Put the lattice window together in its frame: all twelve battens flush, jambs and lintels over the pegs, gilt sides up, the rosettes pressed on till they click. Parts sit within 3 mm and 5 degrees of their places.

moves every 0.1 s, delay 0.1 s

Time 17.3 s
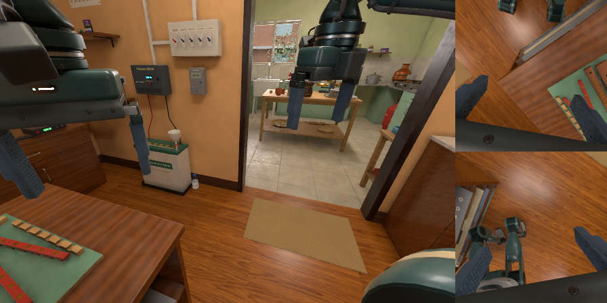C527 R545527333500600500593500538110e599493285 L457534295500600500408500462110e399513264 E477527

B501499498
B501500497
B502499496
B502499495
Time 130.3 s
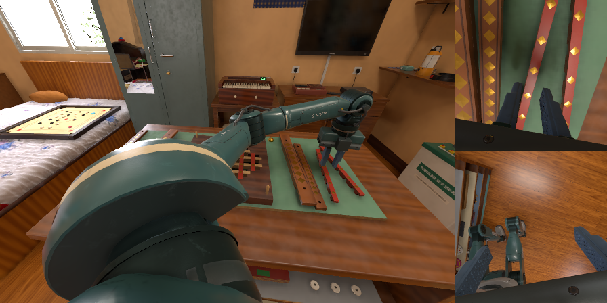C534 R606523184500600500540500408110e560490129 L586593364500600499597500478025e514552352 E566535

hold
hold
L499500501
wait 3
L500508499
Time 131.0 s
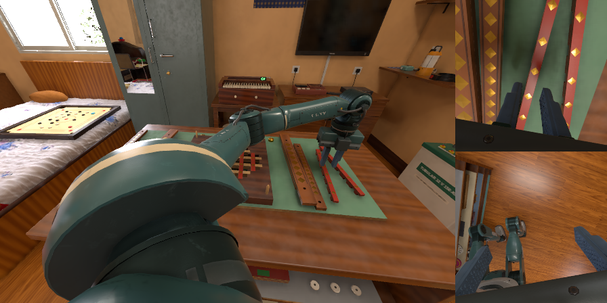C534 R606523184500600500540501408110e560490129 L586593364500600498597500478025e514552352 E566535

L500515498
L500518499
L500516500
L500513500
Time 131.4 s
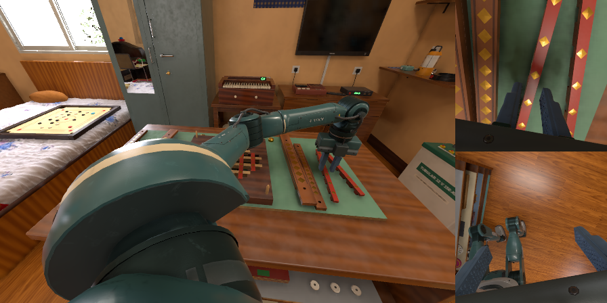C534 R606523184500600500540501408110e560490129 L586599364500600498597500478025e513554352 E566535

L500509500
hold
hold
L500500500500499500482
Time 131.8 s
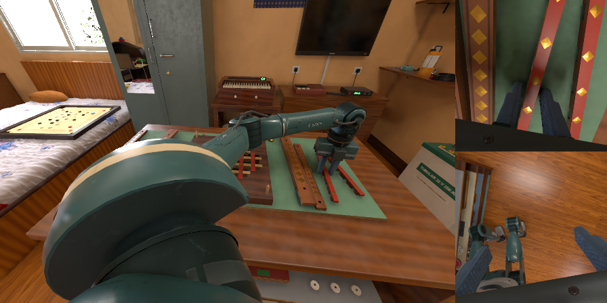C534 R606523184500600500540500408110e560490129 L586602364500600498597500478025e513555352 E566535

hold
hold
hold
hold
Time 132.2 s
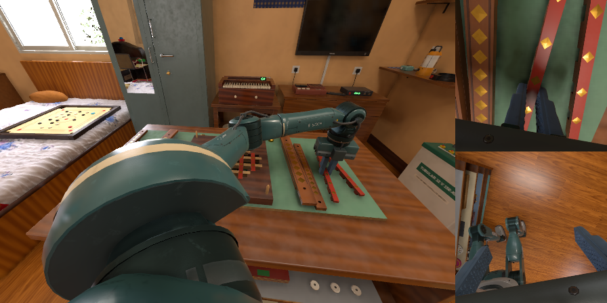C534 R606523184500600500540500408110e560490129 L586602364500600498598500479013e513555352 E566535

hold
L500485500
L500470500
L499457500
L494455500
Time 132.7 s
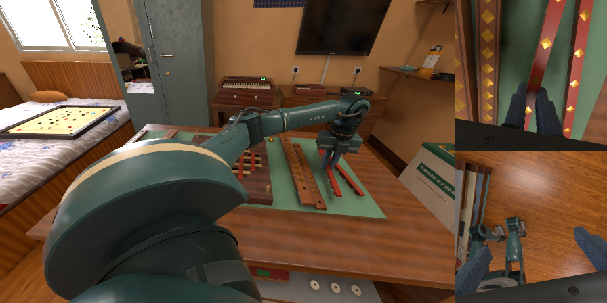C534 R606523184500600500540500408110e560490129 L586594364500600499598500479013e513553352 E566535

L476463503500499501500
L457477506500499502500e463486515
L443490509500498504500
L438497509500498504500
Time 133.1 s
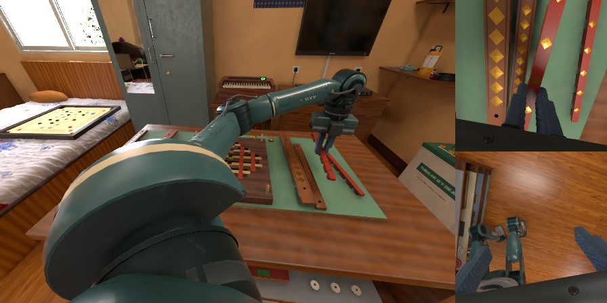C534 R606523184500600501540501408110e560490129 L574580365499600499598501479013e506546356 E566535

L436500509500497504500
L436501509500497505500
L436500508500497505500
L437500508500498504500
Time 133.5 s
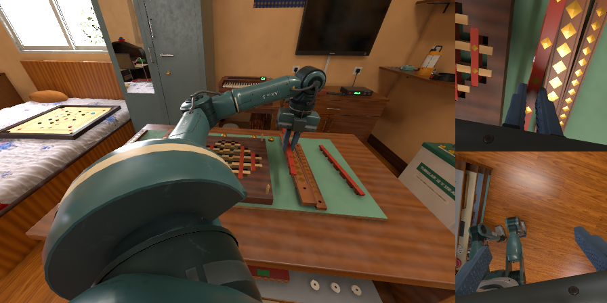C534 R606523184500600501540501408110e560490130 L547580369493600500598507483013e482545360 E566535

L436500509500498504500
L436501509499498505500
L438501508499497504500
L441504507500497504500
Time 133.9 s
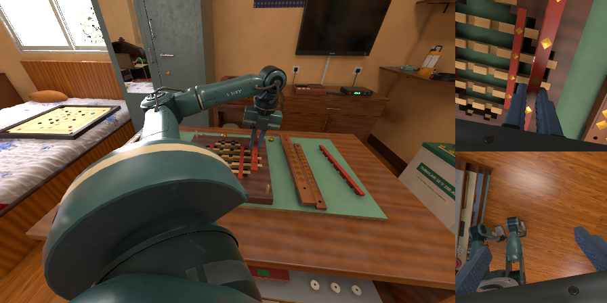C534 R606523184500600501540501408110e560490129 L520580373487599500598513486013e459542357 E566535

L453516506
L468528505500499503500
L484531503
L495526501
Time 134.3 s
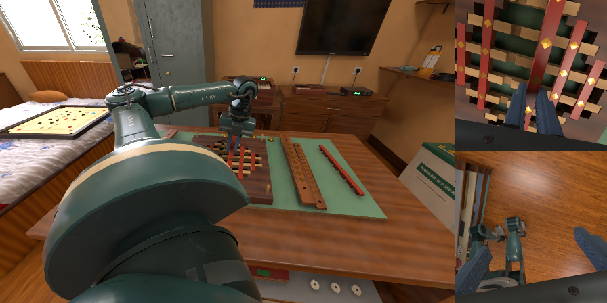C534 R606523184500600501540501408110e560490130 L503588376483599500598517489013e443537350 E566535

L499515500
L500506500
hold
hold
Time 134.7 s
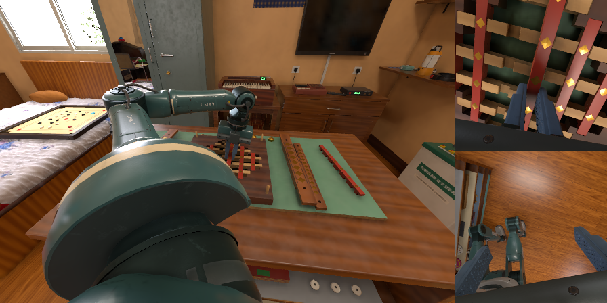C534 R606523184500600500540501408110e560490130 L502593376483598500598517489013e442537349 E566535

hold
L501502500
L501504500
L500505500
L500505500
L500505500
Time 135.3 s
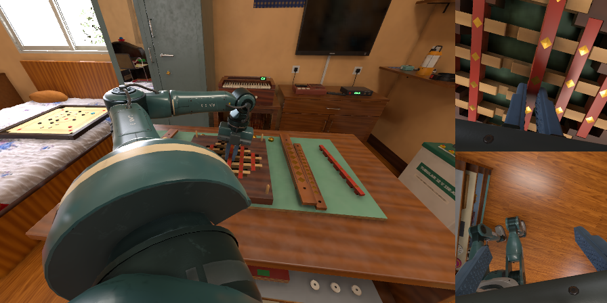C534 R606523184500600500540500408110e560490130 L502595376483599500598517489013e442537349 E566535

L500505500499500500500
hold
L501502501500501500500
L501502501
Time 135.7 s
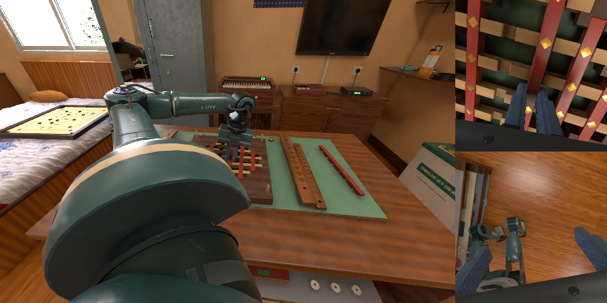C534 R606523184500600500540500408110e560490130 L502596376483599499598517489013e442537349 E566535

hold
L501501500500500499500
L501502500500499497500
L501502500500500493500
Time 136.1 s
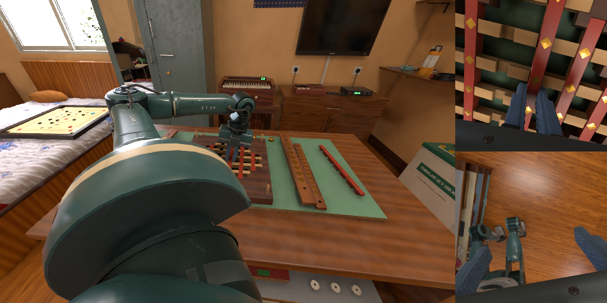C534 R606523184500600500540500408110e560490130 L503597376483599500598517489013e443537349 E566535

L500503499500500489500
L500503499499500489500
L500503500499499492500
L500503500500499495500
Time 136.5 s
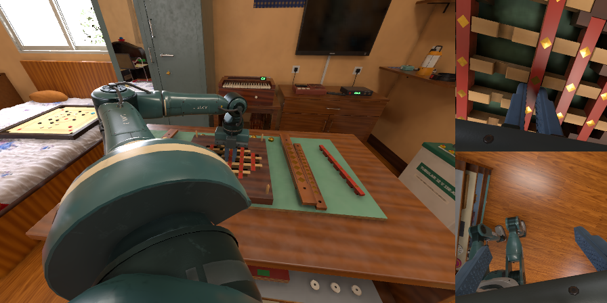C534 R606523184500600500540501408110e560490130 L503598376496600499599504489013e437535346 E566535

L500501500
hold
hold
L500501500500500500514
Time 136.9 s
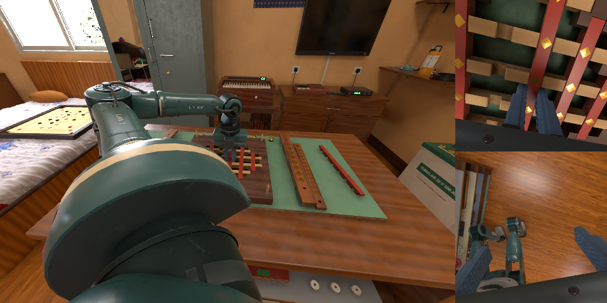C534 R606523184500600500540501408110e560490130 L503599376501600499599499489013e436534345 E566535

L500501500500500500505
L500500500
hold
hold
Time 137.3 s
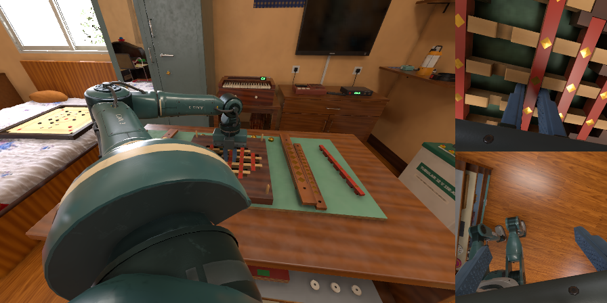C534 R606523184500600500540501408110e560490130 L503599376501600499599499489018e436534345 E566535

hold
L500493500
L500479500
L502466500500500500507
L506459500
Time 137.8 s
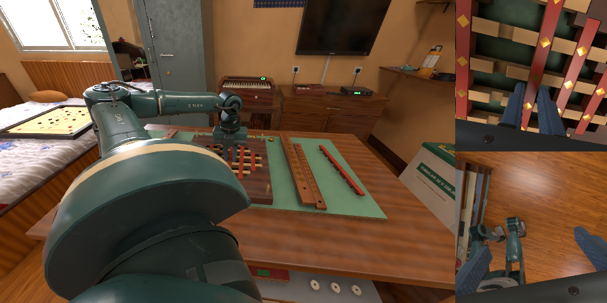C535 R606523184500600500540500408110e560490129 L503595376501600499599499489018e435534344 E566535

L520464498500499500500
L540479497502498500500
L555492496503498500500
L560498495503498501500
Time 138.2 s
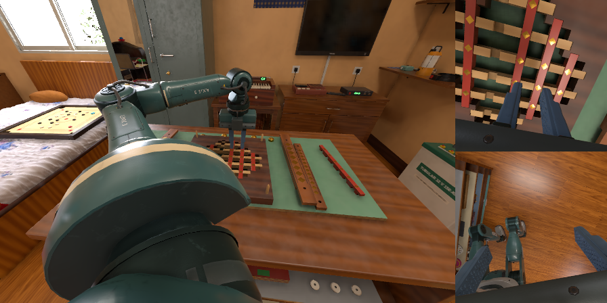C534 R606523184500600500540500408110e560490130 L512581375501600500600499490025e442536349 E566535

L560500494503498500500e555516523
L561501494503498499500e556512518
L560501495503498499500
L560500495503498500500
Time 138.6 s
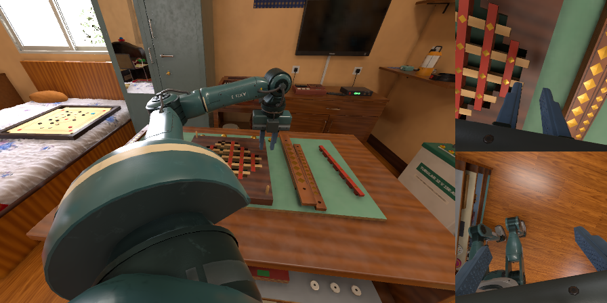C534 R606524184500600500540500408110e560490129 L537581373500600504600500494025e465544358 E566535

L560500495503498500500
L561500495504498500500
L560500495504498499500
L560500495504498499500
